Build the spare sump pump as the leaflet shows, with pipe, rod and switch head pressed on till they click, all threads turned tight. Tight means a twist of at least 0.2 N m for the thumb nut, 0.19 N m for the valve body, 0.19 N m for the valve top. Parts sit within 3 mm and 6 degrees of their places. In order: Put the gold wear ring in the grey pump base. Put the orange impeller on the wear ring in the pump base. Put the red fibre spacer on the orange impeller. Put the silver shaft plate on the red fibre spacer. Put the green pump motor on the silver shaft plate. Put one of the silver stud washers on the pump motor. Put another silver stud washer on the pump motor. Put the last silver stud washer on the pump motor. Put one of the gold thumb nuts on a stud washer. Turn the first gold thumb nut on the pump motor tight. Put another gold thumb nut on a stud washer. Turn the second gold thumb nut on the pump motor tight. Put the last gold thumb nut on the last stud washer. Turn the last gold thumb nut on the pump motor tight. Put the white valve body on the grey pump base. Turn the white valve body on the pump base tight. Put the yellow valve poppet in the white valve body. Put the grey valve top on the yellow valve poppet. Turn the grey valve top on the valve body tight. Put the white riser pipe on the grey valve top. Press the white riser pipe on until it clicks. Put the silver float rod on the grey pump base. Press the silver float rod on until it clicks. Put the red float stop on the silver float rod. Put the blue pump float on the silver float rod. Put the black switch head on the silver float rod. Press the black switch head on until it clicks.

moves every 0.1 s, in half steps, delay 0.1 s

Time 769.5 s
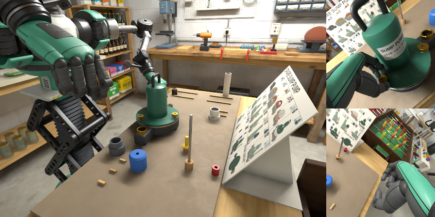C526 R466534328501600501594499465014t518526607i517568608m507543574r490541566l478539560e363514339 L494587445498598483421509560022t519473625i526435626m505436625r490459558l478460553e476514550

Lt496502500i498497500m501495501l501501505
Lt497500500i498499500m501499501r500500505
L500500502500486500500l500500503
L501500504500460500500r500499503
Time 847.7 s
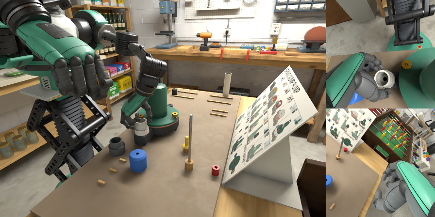C526 R466534328501600501594499465014t518526607i517568608m507543575r490541566l478539560e363513339 L480585396522596518597477505049t516485624i524421625m506421625r490459565l479461560e463524460

Rt500477517i502527517m498518538
Rt499468513i503532511m499551546
Rt498472506i506523503m501554534
Rt498483500i505511499m502541512
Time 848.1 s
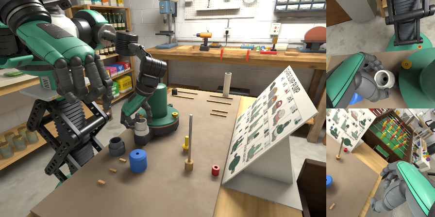C526 R466534328501600501594499465073t517499624i519600626m504574621r490541566l478539560e363513339 L480585396522596518597477505049t516485624i524421625m506421625r490460566l479461560e463524460

Rm501521500
hold
hold
Rm500502500
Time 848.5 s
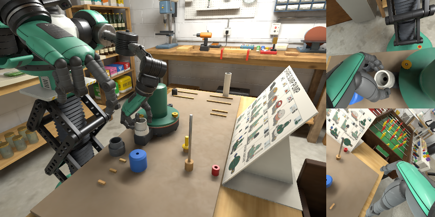C526 R466534328501600501594499465096t516488623i523604625m506605625r490541566l478539560e363513339 L480585396522596518597477505049t516485624i524421625m506421625r490460566l479461560e464524460

hold
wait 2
L500486500
L500470500
L502458502500496500500
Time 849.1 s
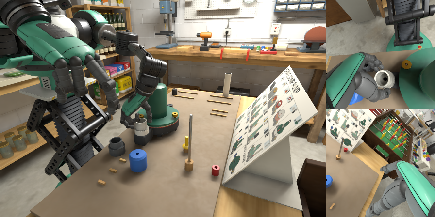C526 R466534328501600501594499465096t516488623i523604625m506607625r490541566l478539560e363513339 L480583396522596518597477505049t516485624i524421625m506421625r490460566l479461560e464523461

R500498502t499507501i501497500m500497500 L507450503498488500500
R507492507500502500500t499512501i501492500m500491500 L519440507498472502500e528472526
R517490518500506498500t500515501i500489500m500488500 L535434517497456505500e542466540
R534506539498510498500t500512500m500488500 L551432531495444505500e557468568
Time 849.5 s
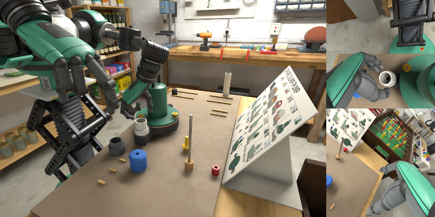C526 R467533329501600501593499463087t515497624i524597626m506601625r490541566l478539560e364513339 L483571397518596520596478519049t516485624i524421625m506421625r490460566l479461560e470517467

R549526559498512498500t500512500i500491499m500488500 L561432545493438505500
R557540572497512496500t500513500i500488500m500488500 L567436557492434503500
R556546577497512496500t500515500i500488500m500488500 L568440563492434503500
R552550577497512496500t500512500i500488500m500488500 L565446569492434503500
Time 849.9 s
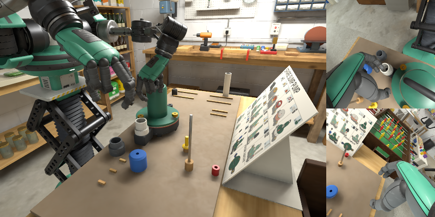C526 R478539342503600499589497455057t515513624i524584625m506585625r490541566l478539560e375516339 L495557408506598521576482562049t516485624i524421625m506421625r490460566l479461560e483513489

R550554575500510498500t500508500i500488500m500488500e558516509 L564452573492434501500e529486615
R552554575500510498500t500502500i500495500m500494500e561516513 L562458578494436501500e519484612
R551554573497510496500t500502500i500495500m500495500 L563462580494438501500e508486608
R553558571497510496500i500499500m500499500 L561466584494438499500
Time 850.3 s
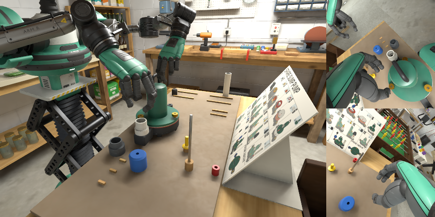C526 R489550359505600498585495448036t515522625i524573625m506573625r490541566l478539560e388520343 L509547424496599516538487592049t516485624i524421625m506421625r490460566l479461560e486510514

R557560566498510498500t500506498i500496499m500497499r500500497l501501498 L559466584493438497500
R560560562498510498500t500501500i500499500m500499500r500499500l501500500 L558470586493440497500
R563560557497510496500t500504500i500498500m500497500r500500499l501500499 L556474587493440497500
R566564549497510496500t500497501i500501501m500499501r500500502l500500501e570522548 L554476589495442497500e474488585
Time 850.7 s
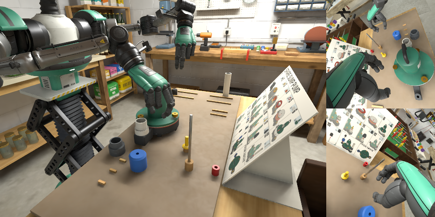C526 R501564374506600496581493442030t515525624i524570625m506571625r490540565l479539559e404527351 L521540443493599508492492599049t516485624i524421625m506421625r490460566l479461560e483509535

R569566540498508498500r500500501 L552478591497442496500e471486575
R569564526500508498500i500501500 L552480591497442494500e468492570
R563564515499508496500t500499500 L550484592497444494500e467498564
R545550505 L548486592497446494500e466498558
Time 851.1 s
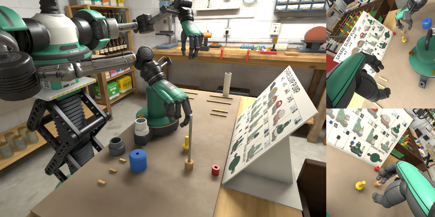C526 R516578382507600495577492437032t515523624i524570626m506570626r490540566l479539559e417532363 L532536463495600502450496587049t516485624i524421625m506421625r490460566l479461560e475507551

R524536498498502498500 L546490592499446494500e467500549
R507516495 L539490583499452494500
R500504498 L529494569501458496500
L517500546501468496500
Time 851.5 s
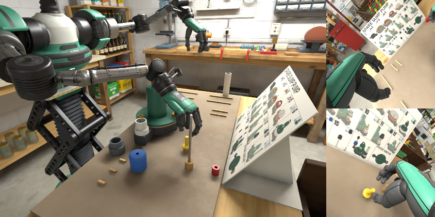C526 R521584382508600494576490436032t515523624i524570625m506570626r490540566l479539559e419533366 L541533482499600499421500561049t516485624i524421625m506421625r490460566l479461560e469508560

L511500523501480496500
L505500507500490498500
hold
hold
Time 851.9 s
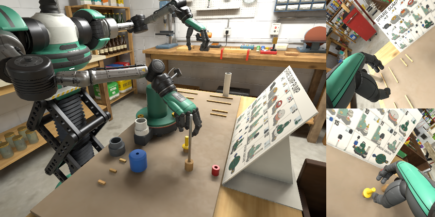C526 R521585382508599494576490436032t515523624i524570625m506570626r490540566l479539559e419533366 L543534487501600499413501550049t516485624i524421625m506421625r490460566l479461560e468508561

hold
hold
L500500500
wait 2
R498512500502502500500
R498524500
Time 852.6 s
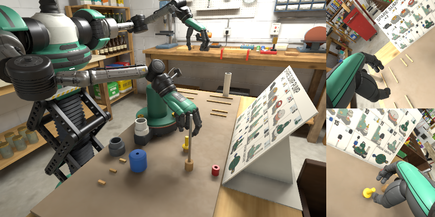C526 R521586382508600495575490435032t515523624i524570625m506570626r490540566l479539559e419534366 L543534487501600499413501550049t516485624i524421625m506421625r490460566l479461560e468508561

R498528500
R500526500
R500516500
hold
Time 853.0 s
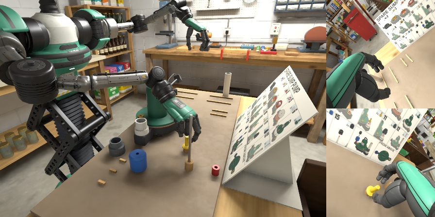C526 R521591382508600495575491435032t515523624i524570625m506570626r490540566l479539559e419536367 L543534487501600499413501550049t516485624i524421625m506421625r490460566l479461560e468508561

hold
Rt500503500i500497500m500497500
Rt500505500i500495500m500494500
Rt500505500
Rt500505500i500495500m500494500
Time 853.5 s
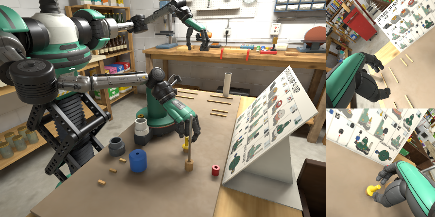C526 R521591382508600495575490435023t515527624i524566625m506565626r490540566l479539559e419536367 L543534487501600499413501550049t516485624i524421625m506421625r490460566l479461560e468508561

Rt500504500i500495500m500494500
Rt500504500i500495500m500494500
Rt500504500i500495500m500494500
Rt500504500i500495500m500494500
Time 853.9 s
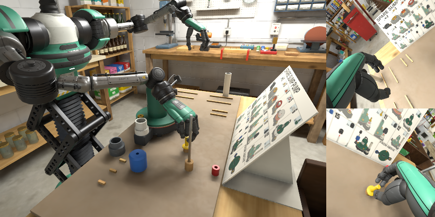C526 R521591382508600495575490435012t515532624i524561625m506558626r490540566l479539559e419536367 L543534487501600499413501550049t516485624i524421625m506421625r490460566l479461560e468508561

Rt500505500i500495500m500494500
Rt500505500i500495500m500494499
Rt499500500i500494500m500499499
Rt500503499i500498499m500498499
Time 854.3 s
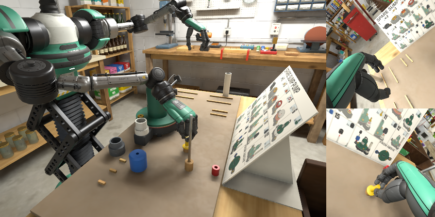C526 R521591382508600495575490435005t515535625i524556626m506553626r490540566l479539559e419536367 L543534487501600499413501550049t516485624i524421625m506421625r490460566l479461560e468508561

Rt500509497i499497498m500496498r500500499l500500499
Rt501515495i499496497m500494497r500500497l501500497
Rt501512496i499496498
Rt501510497m500495498r500500497
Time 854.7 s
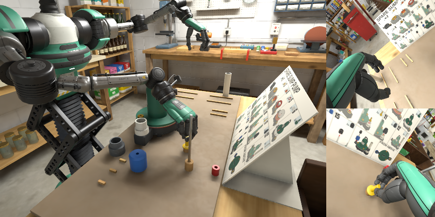C526 R521591382508600495575490435002t515537624i524556625m506553625r490540564l479539557e419536367 L543534487501600499413501550049t516485624i524421625m506421625r490460566l479461560e468508561

Ri498494498r500500497l501500498
Rl500500498
Rr500500497l500500498
R500498500r500500497l500500498
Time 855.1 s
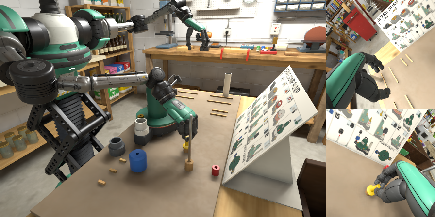C526 R521591382508600495575490435003t516537624i524556625m506552625r490540561l479539555e419536367 L543534487501600499413501550049t516485624i524421625m506421625r490460566l479461560e468508561

R500486500
R498472500r500501497l500501498
R492456503
R483444507
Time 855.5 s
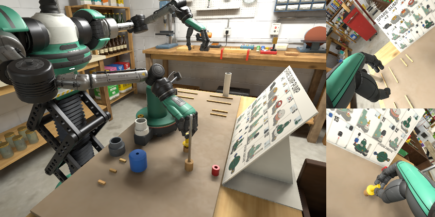C526 R520586382508600495575490435003t516537624i524556625m506552625r490541557l479540552e418534366 L543534487501600499413501550049t516485624i524421625m506421625r490460566l479461560e468508561

R460438516r499501499l500501499
R435438526e470480460
R420444532t501512496i499493498m499495497r500501499l500501499e465480459
R416452533t501513496m499494497r500502499l500501499
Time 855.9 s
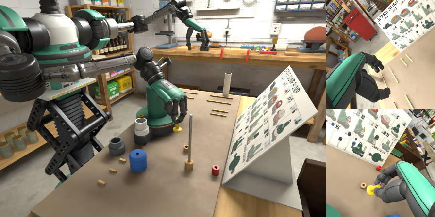C526 R508573387509599495575490435002t516537624i524556625m506552625r490541557l478541551e412530358 L543534487500600499413501550049t516485624i524421625m506421625r490460566l479461560e468509561

R412456535t501514495i498492497
R410462536
R412472535i498491496
R420486532e475494483
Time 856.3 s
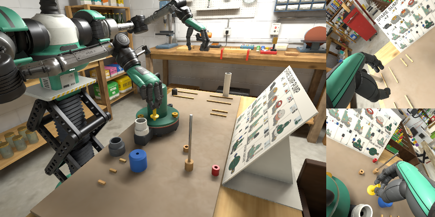C526 R488564394509599494575489435000t516538624i524556626m506550624r490543556l478542551e405529352 L543534487501600499413501550049t516485624i524421625m506421625r490460566l479461560e468508561

R445504522 Le500494500
R472518512
R491516505t501510497i497491497m500499500
R498508502t501508498i497492498m501500501
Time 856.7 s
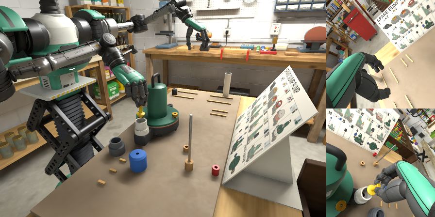C526 R480566397509599495575490435000t516539624i525556625m506549624r490543556l478542551e402529350 L543534487501600499413501550049t516485624i524421625m506421625r490460566l479461560e468508561

R500500500500500502500i497492497
Ri498491497
hold
R498504500501500496500
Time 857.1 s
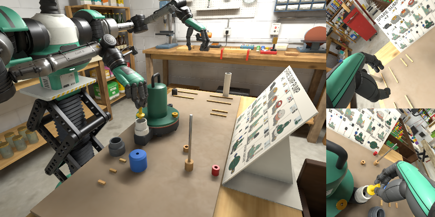C526 R480566397508600495575491435000t516538624i525557626m506550625r490543556l478542551e402529350 L543534487501600499413501550049t516485624i524421625m506421625r490460566l479461560e468508561

R494510501503498491500
R494512501503498491500
R496512501
R498514500
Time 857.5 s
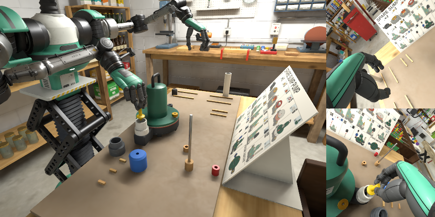C526 R480569397513599497575488435000t516538624i525556626m506550625r490543556l478542551e399531349 L543534487501600499413501550049t516485624i524421625m506421625r490460566l479461560e468508561

R500514500
R500520500
R500528500
R500530498
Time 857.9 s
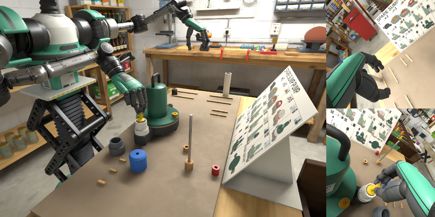C526 R480574397513599497575488435000t516538624i525556626m506550625r490543556l478542551e399533350 L543534487501600499413501550049t516485624i524421625m506421625r490460566l479461560e468508561

R500528500
R500522500
R498516500t501507498i498493497m500501500
R500508500t500502499i499498499m500501500
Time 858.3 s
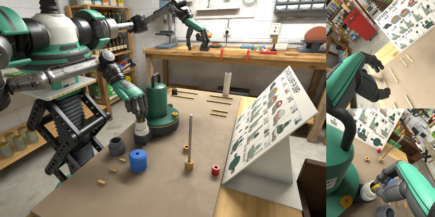C526 R480579397513599497575488435000t516538624i525556626m506550625r490543556l478542551e398535350 L543534487501600499413501550049t516485624i524421625m506421625r490460566l479461560e468508561

R500502500t500499500i500501500
Ri500501500m500501500
Rt500498500i500501500m500502500
Rt500497500i500502500m500504501
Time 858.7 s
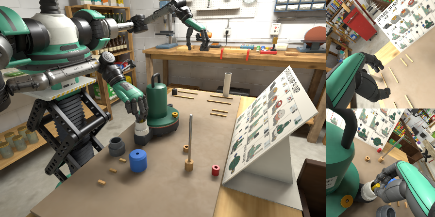C526 R480579397513599497575488435003t516537624i525559626m506550625r490543556l478542551e398535350 L543534487501600499413501550049t516485624i524421625m506421625r490460566l479461560e468508561

Rt500494500i499505500m500509501r500499501l500499501
Rt499493500i499505499m500514500r500499502
Rt499493501i498503499m500514500r500498506l501498505
Rt499493501i498500498m500512500r500499504l501499503
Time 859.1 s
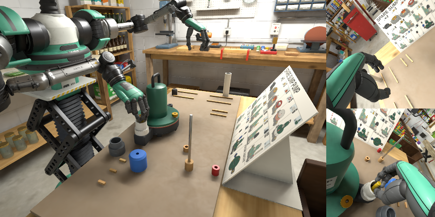C526 R480579397513599497575488435015t516533624i524565626m506563625r490542558l478541553e398535350 L543534487501600499413501550049t516485624i524421625m506421625r490460566l479461560e468508561

Rt499493501i499498500m500503501l501499506
Rt499493500i500498500m500497500r500498503
Rt499494501r500498503l500499504
Rt500499500m500496500r500499503l500500502
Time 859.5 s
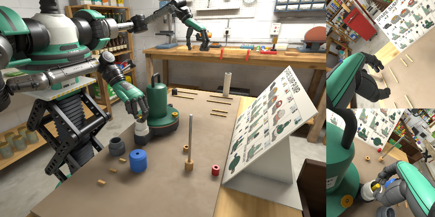C526 R480579397513599497575488435022t515526624i524563625m506564625r490539563l479539558e398535350 L543534487501600499413501550049t516485624i524421625m506421625r490460566l479461560e468508561

Rt500504500r500500502
Rt500505500
R500496500t500505500r500501501
R500486500r500501501
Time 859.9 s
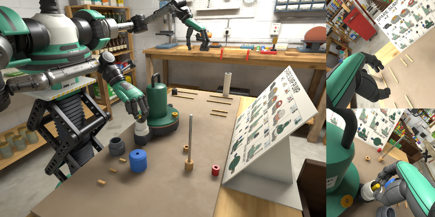C526 R480579397513599497575488435017t515530624i524563625m506562625r490539565l478539559e398535350 L543534487501600499413501550049t516485624i524421625m506421625r490460566l479461560e468508561

R500474498
R499460494500498500500
R496450484500496500500e490472485
R492444461500492502500
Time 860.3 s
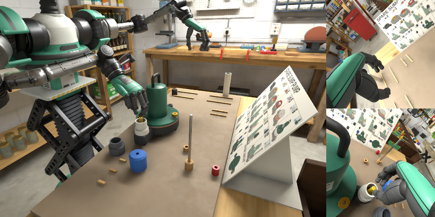C526 R480571395513599497576488436016t515532624i524563625m506562625r490540566l478539559e397532348 L543534487501600499413501550049t516485624i524421625m506421625r490460566l479461560e468508561

R488440437501488504500
R484442421501488504500
R482448418503488504500
R483452416503488504500
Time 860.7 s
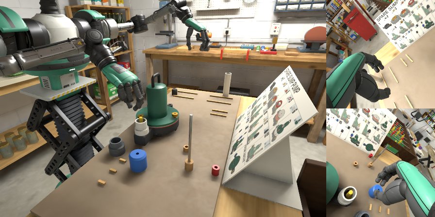C526 R477559380510599498582491443016t515532624i524563625m506562625r490540566l478539559e384524342 L543534487501600499414501550049t516485624i524421625m506421625r490460566l479461560e468508561

R483452416501488504500
R483454414501488504500
R483454414501490504500e448472494
R483456414501490504500e455474497
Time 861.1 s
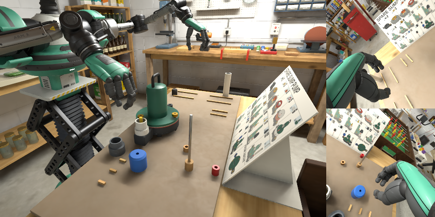C526 R473549361507600499587494451016t515532624i524563625m506562625r490540566l478539559e371518339 L543534487501600499413501550049t516485624i524421625m506421625r490460566l479461560e468508561

R483456414501488504500
R483456412499488504500
R483458414499488504500
R484460420501488504500
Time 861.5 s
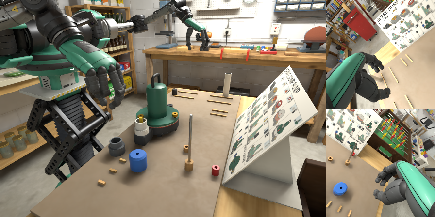C526 R470539342504600500591496459016t515532624i524563625m506562625r490540566l478539559e364515339 L543534487501600499413501550049t516485624i524421625m506421625r490460566l479461560e468508561

R485464427501490504500
R490474447498492502500
R493484467498494502500
R496492486
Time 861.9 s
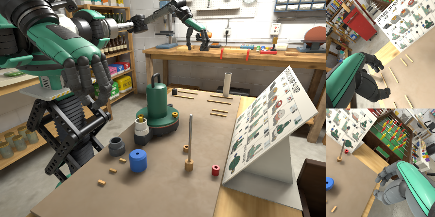C526 R468534330501600500594499465016t515532624i524563625m506562625r490540566l478539559e364514339 L543534487501600499413501550049t516485624i524421625m506421625r490460566l479461560e468508561

R499498496
hold
hold
hold
B506500500
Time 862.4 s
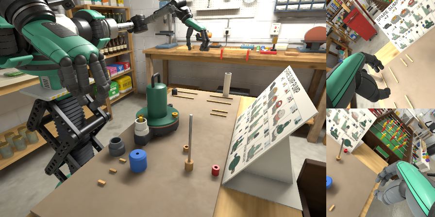C526 R468533329501600500594499465016t515532624i524563625m506562625r490540566l478539559e364514339 L543534487501600499413501550049t516485624i524421625m506421625r490460566l479461560e468508561

B515500499
B522499498
B523499498
L505504495502500502500 B518499499
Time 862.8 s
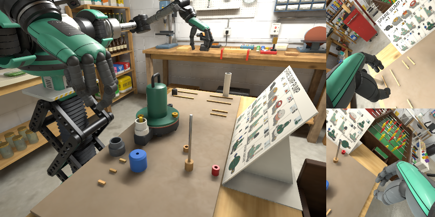C526 R475534325501600500594499465016t515532624i524563625m506562625r490540566l478539559e371514335 L551534482501600499414501551049t516485624i524421625m506421625r490460566l479461560e475508557

hold
hold
hold
R493494505
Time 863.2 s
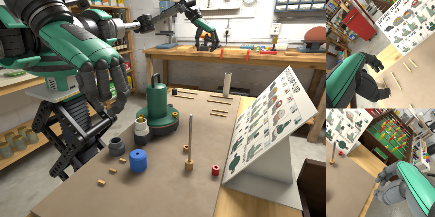C526 R475533324501600500594499465016t515532624i524563625m506562625r490540566l478539559e372514334 L551533482500600499414501551049t516485624i524421625m506421625r490460566l479461560e477508556

hold
hold
hold
hold
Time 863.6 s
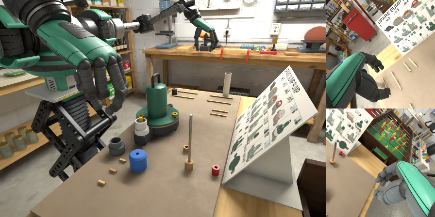C526 R477534324501600500594499465016t515532624i524563625m506562625r490540566l478539559e372514334 L553534481500600500414500551049t516485624i524421625m506421625r490460566l479461560e477508556

hold
L498498502
hold
R502500500 L502500500
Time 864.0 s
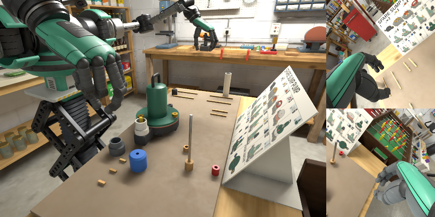C526 R476533324501600500594499465016t515532624i524563625m506562625r490540566l478539559e372514335 L552534482500600500414501551049t516485624i524421625m506421625r490460566l479461560e477508556

R500498500e504508499 L500498500e504510499
Re506516497 L498496500e506516497
Re510522496 Le507520495
R500494500e512526496 Le507524495
